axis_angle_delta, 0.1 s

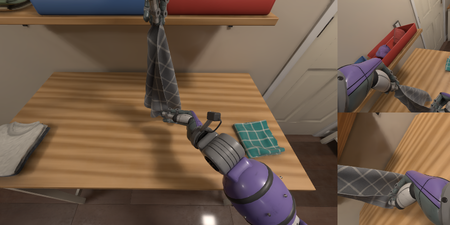R 448 9 949, 41 90 -14, 76 -42 -49, 0, tips 16 38 125, 23 50 126, 2 46 125, -12 46 121. L 511 27 1207, 0 0 -100, -90 43 0, 0, tips 15 -45 125, 23 -54 127, 2 -47 125, -13 -47 122. Base. Head 0 52. Camera 158 0 1317, 62 0 -78, 0 -100 0

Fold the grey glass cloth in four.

right position: 0.0 0.0 0.1; rotation: -0.71 0.00 0.71 0.7; thumb: 0.3 3.0 -1.4; index: -0.4 -1.9 -0.9; middle: 0.2 -0.8 -0.5; ring: 0.0 0.0 0.0
left position: 0.0 0.0 0.0; thumb: 0.4 -2.8 -1.4; index: -0.4 2.1 -0.9; middle: 0.2 0.8 -0.5; ring: 0.0 -0.1 0.0
base: 0.0 0.0 0.0
